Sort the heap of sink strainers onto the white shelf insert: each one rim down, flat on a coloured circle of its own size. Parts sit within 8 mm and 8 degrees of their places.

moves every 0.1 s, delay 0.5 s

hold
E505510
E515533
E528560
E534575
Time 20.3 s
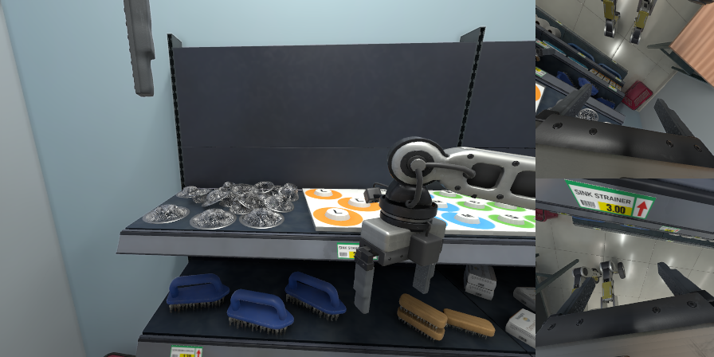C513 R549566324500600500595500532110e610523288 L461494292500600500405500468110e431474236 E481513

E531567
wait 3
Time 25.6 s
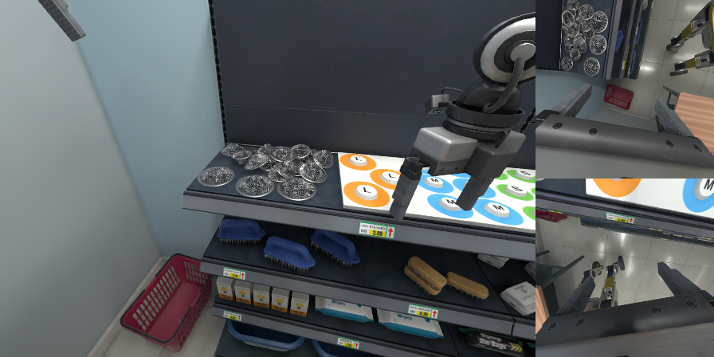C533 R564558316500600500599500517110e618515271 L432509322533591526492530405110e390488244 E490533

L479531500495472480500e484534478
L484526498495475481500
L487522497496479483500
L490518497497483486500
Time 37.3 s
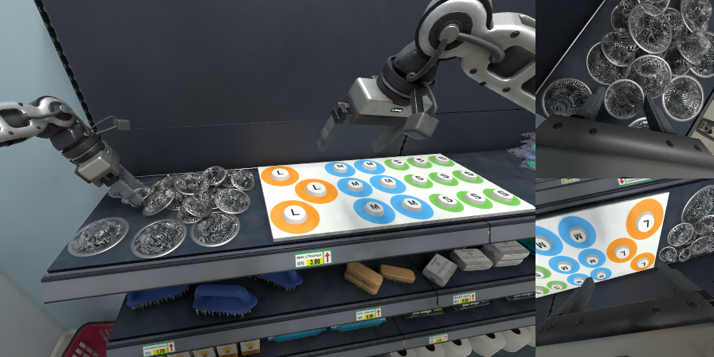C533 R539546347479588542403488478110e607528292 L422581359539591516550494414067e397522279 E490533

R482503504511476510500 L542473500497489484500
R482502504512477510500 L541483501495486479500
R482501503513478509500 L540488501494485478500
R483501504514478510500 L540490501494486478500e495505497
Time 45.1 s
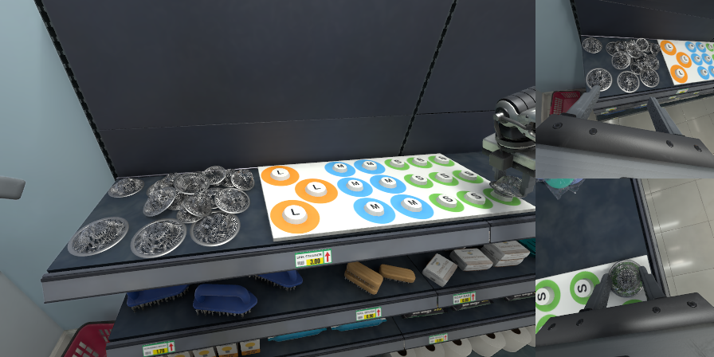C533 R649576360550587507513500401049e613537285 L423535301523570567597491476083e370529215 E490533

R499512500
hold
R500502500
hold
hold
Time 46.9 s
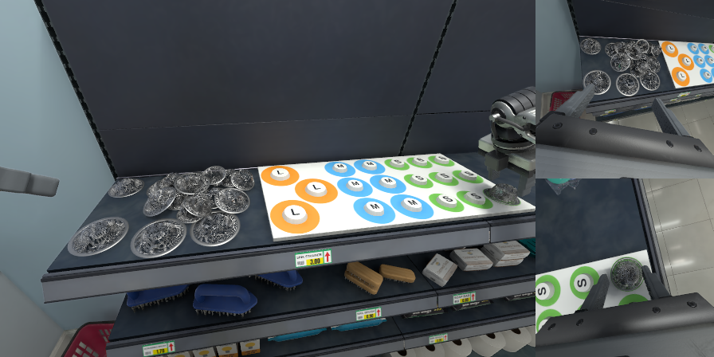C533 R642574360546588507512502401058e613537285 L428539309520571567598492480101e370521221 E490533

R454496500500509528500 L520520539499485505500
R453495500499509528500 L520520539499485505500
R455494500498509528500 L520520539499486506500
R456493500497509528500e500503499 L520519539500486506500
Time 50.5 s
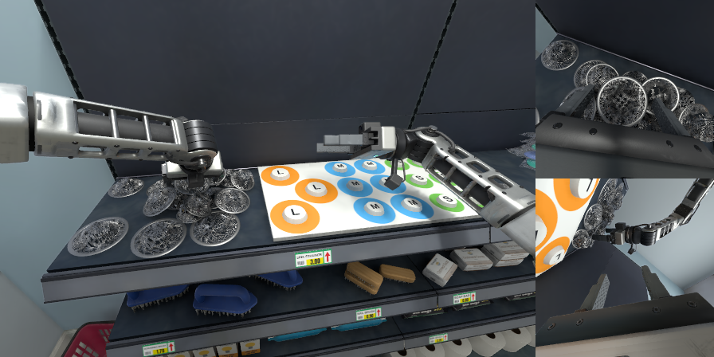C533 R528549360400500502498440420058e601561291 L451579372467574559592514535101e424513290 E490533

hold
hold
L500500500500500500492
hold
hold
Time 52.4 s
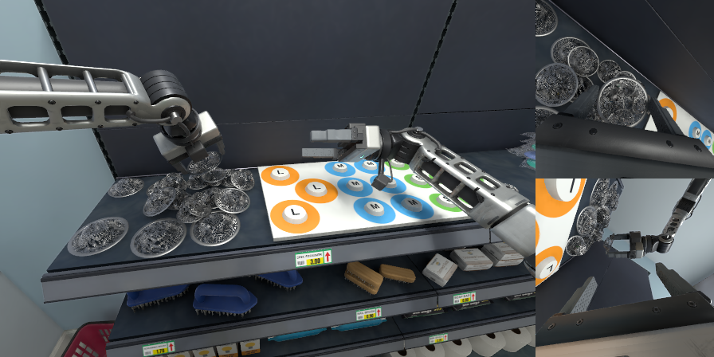C533 R519549359400500502499432427103e600562292 L463563368506580559581461544087e410510283 E490533

R487500498494500500500 L517493494490498474500
R488500498494500500500 L517493494488498475500
R488500498495500500500 L517493494487498476500
R489500499495500500500 L517492493486499476500
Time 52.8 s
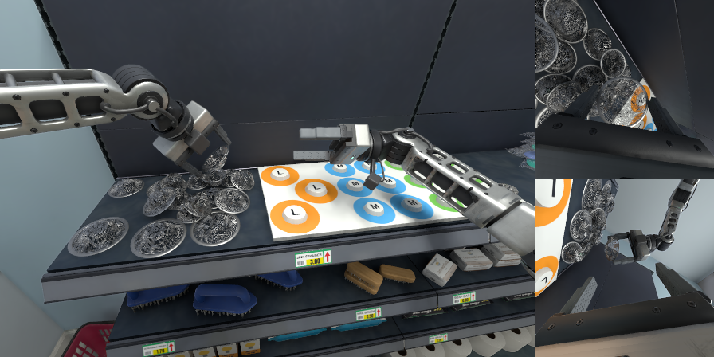C533 R514550358400500502499425434103e598562293 L470560366534577555557437553087e403517282 E490533

R489500498496500500500 L516492493485499476500
R489500498497500500500 L517492492485500478500
R490500499498500500500 L519492492488501482500
R492500500 L519492492491501487500
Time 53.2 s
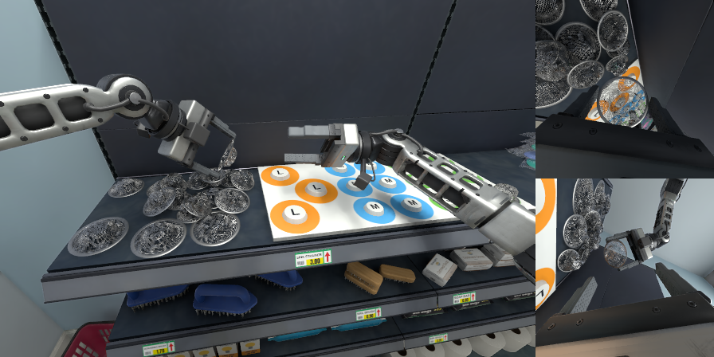C533 R509549358400500502499420441103e597562294 L478556363559567545529430566087e401525282 E490533

R496500500 L513494495
L505498498498500498500
hold
hold
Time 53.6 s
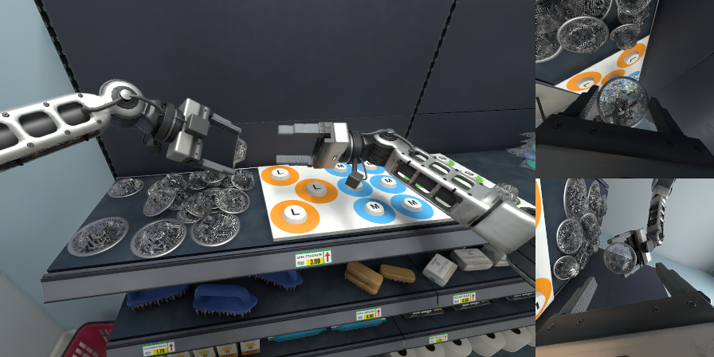C533 R504549357400500502499416445103e595562295 L485553360579552532506441580087e402534283 E490533

R492500499
R483500499500501501500
R474500499
R471501500500501501500
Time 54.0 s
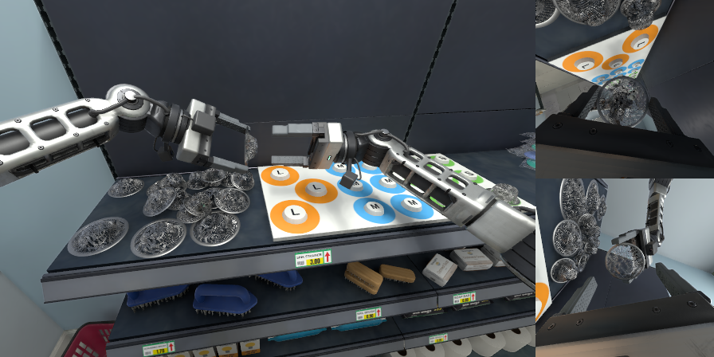C533 R502549357400500502499416445103e595562296 L489551358584547529501446584087e402535284 E490533

R475500500
R483500500
R492500500
hold
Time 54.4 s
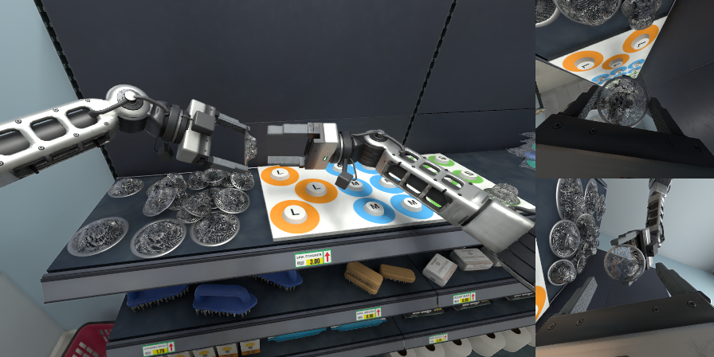C533 R497550357400499503499416445103e592563297 L489551358584547529502446584087e402535284 E490533

hold
hold
hold
R500500500500500500477
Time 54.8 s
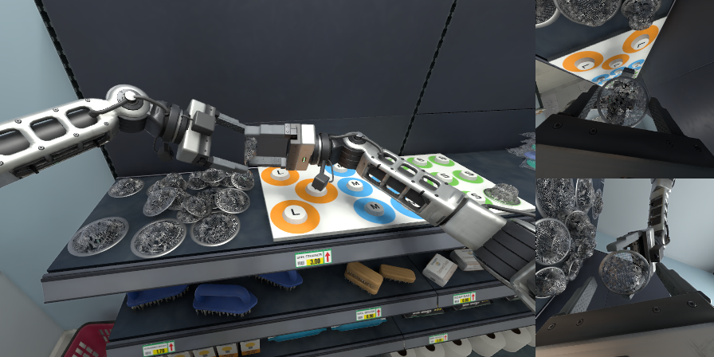C533 R488550357400498503500416445103e587564300 L489551358584547529502446584087e402535284 E490533

hold
hold
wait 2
R500499500500500500492
hold
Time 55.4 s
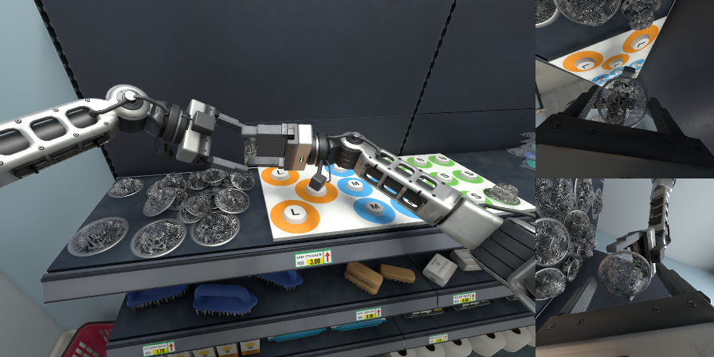C533 R488550357400498503499416445090e587564300 L489551358584547529502446584087e402535284 E490533

hold
R500500500
L500500500500500500516
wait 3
L494497498
L483490494
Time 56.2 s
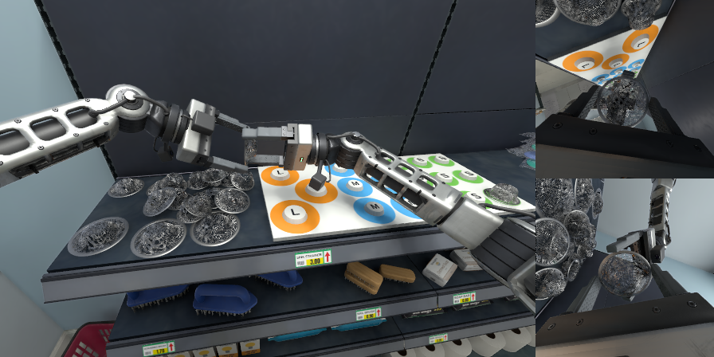C533 R488550357400499503499416445088e587564300 L489551358584547529502446584096e402535284 E490533

R507501502500500499500 L471485486502501502500
R519503504500500497500 L462484477505501504500
R534507507500500492500 L463486474510502507500
R545511509500500484500 L469490475515504511500
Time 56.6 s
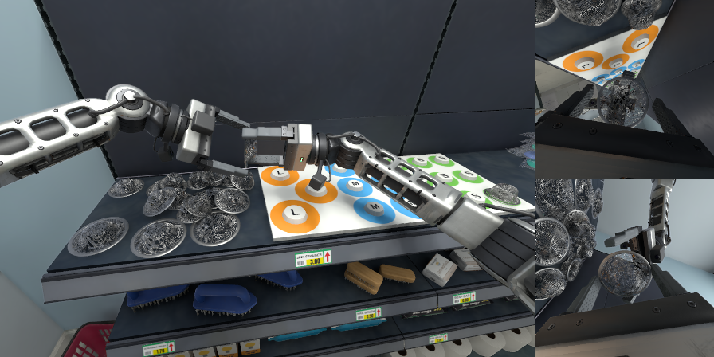C533 R488550357400498503499416445088e587564300 L488551358584547529502446584103e402535283 E490533

R548514511500500477500 L475494478518505514500
R546514510500500473500 L478496480519505515500
R544514509500500472500 L479497481518506515500
R545513509501501472500 L480497482517506516500
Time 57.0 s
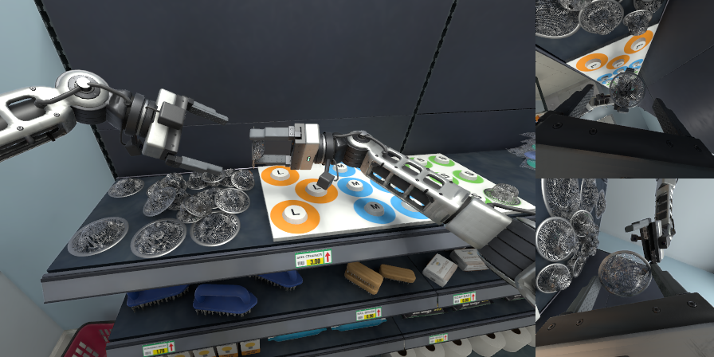C533 R496551359400504504495416446088e591562298 L474544350581549531506439579103e390532274 E490533

R545513510501501472500 L481496482517506516500
R545512509500500472500 L481496481516506517500
R546512509499500472500 L480497481515507517500
R546512509500500472500 L480497481515507517500
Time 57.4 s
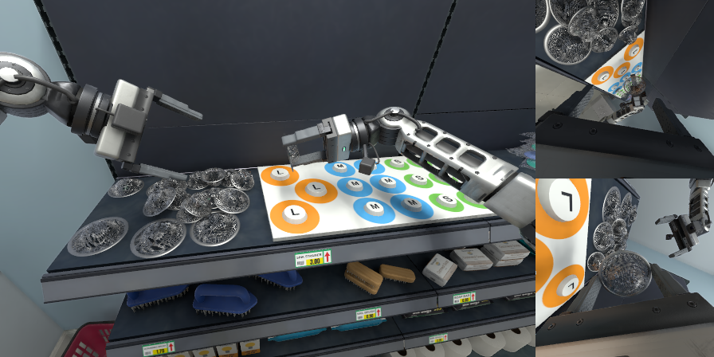C533 R516557363408540504465424446088e598549298 L464542341573556540526424559103e382529263 E490533

R547511509500500472500 L480497481515507518500
R547510509500499472500 L480497480514508519500
R547510509500499472500 L480497480513508519500
R547510509500500472500 L480497481512508519500
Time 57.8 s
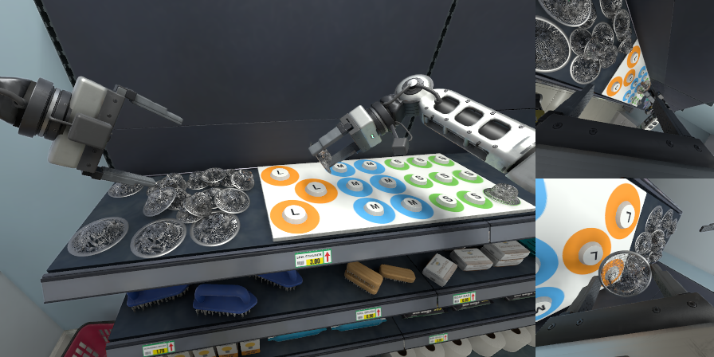C533 R536562366432573504437444446088e599539299 L455541333562561548550421536103e377527253 E490533

R550512509500500474500 L481496481511508519500
R555516510499499477500 L481497481511508520500
R549522510499499483500 L480497481510508520500
R533525507500500491500 L480497481509508521500
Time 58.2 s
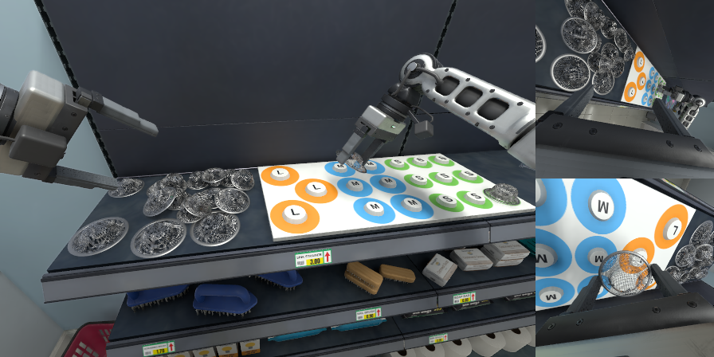C533 R556567370467594503420474446088e596532301 L446540325551566556573433513103e373527243 E490533

R517522504 L478496478509509521500
R507511502 L475495474508509521500
L474495473506507517500
L476495475504505511500
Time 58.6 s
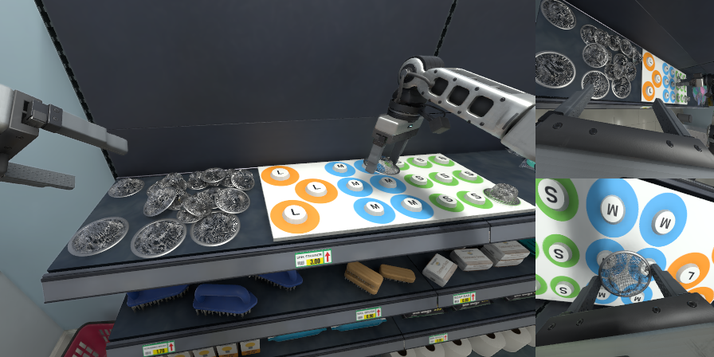C533 R578573374499600502416500446088e593530303 L438538317538569562590456493103e371527234 E490533

L483497481501502506500
L493498491500501502500
L499500499
hold
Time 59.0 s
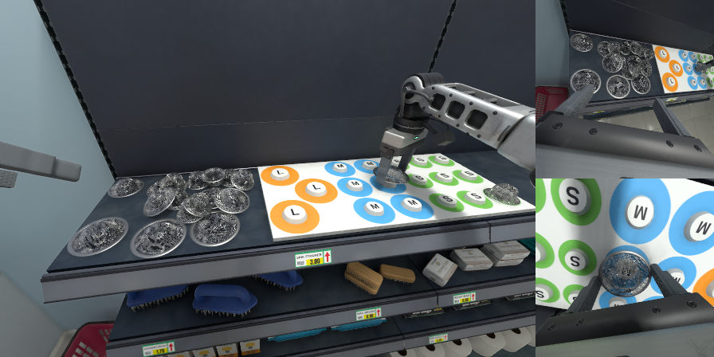C533 R583579375502600502416502446088e593532303 L428536306525570567597486478103e369529222 E490533

hold
R499507499
R499513499
R500514500
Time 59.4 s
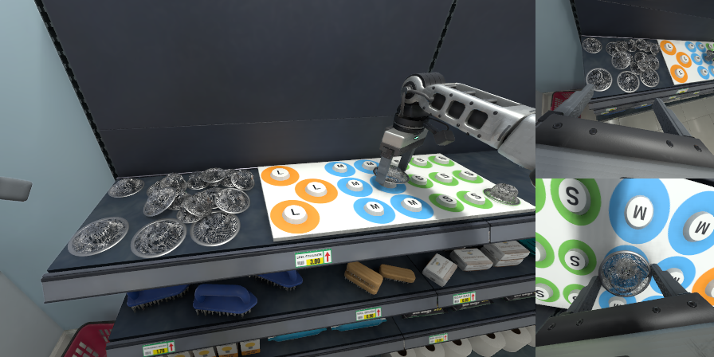C533 R582579375501600502416502446088e593532303 L423535301523570567597491476103e369531216 E490533

R500511500e500500500
hold
R500502500
hold
